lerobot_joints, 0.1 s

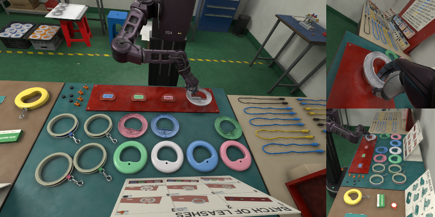R joints 73 24 -97 121 41 -60 51, 387 91 68, 2 2 -100, 56 83 3, 23, tips 13 22 104, 19 58 105, 5 57 105, -9 35 47, -18 35 43. Torso joints 646. Base. Camera 992 -151 648, -63 11 -77, 6 99 10
{"j1.pos": 73.2, "j2.pos": 23.6, "j3.pos": -96.6, "j4.pos": 120.6, "j5.pos": 40.6, "j6.pos": -60.1, "j7.pos": 51.4, "grip.pos": 28, "thumb_x.pos": 12.6, "thumb_y.pos": 21.9, "thumb_z.pos": 104.4, "index_x.pos": 19.5, "index_y.pos": 57.8, "index_z.pos": 105.3, "middle_x.pos": 4.8, "middle_y.pos": 56.8, "middle_z.pos": 105.5, "ring_x.pos": -8.6, "ring_y.pos": 35.2, "ring_z.pos": 46.9, "little_x.pos": -18.2, "little_y.pos": 34.7, "little_z.pos": 42.8, "t1.pos": 645.6, "forward.pos": 0.0, "left.pos": 0.0, "turn_left.pos": 0.0}

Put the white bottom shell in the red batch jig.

{"j1.pos": 70.3, "j2.pos": 22.9, "j3.pos": -97.4, "j4.pos": 120.8, "j5.pos": 37.0, "j6.pos": -60.9, "j7.pos": 53.2, "grip.pos": 10, "thumb_x.pos": 13.2, "thumb_y.pos": 32.3, "thumb_z.pos": 101.8, "index_x.pos": 19.1, "index_y.pos": 53.1, "index_z.pos": 104.4, "middle_x.pos": 4.6, "middle_y.pos": 50.3, "middle_z.pos": 103.4, "ring_x.pos": -9.0, "ring_y.pos": 35.5, "ring_z.pos": 46.5, "little_x.pos": -17.9, "little_y.pos": 34.7, "little_z.pos": 42.7, "t1.pos": 645.7, "forward.pos": 0.0, "left.pos": -0.1, "turn_left.pos": 0.0}
